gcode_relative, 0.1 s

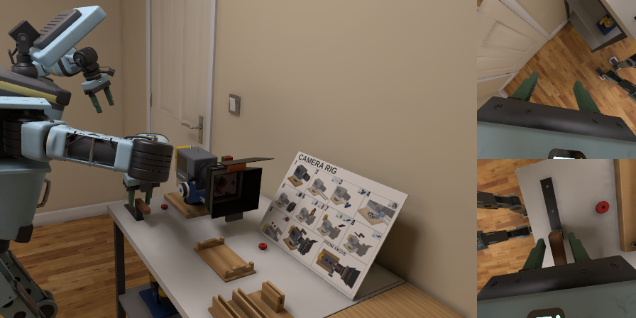R 365 -140 925, 0 29 -96, 100 0 0, 46. L 387 332 1170, 33 -1 -94, -78 -57 -27, 70. Base. Camera -50 -1344 1474, 53 79 -29, 84 -54 6

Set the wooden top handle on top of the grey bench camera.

T1 G91 G1 X-0.1 Y0.1 Z-1.4
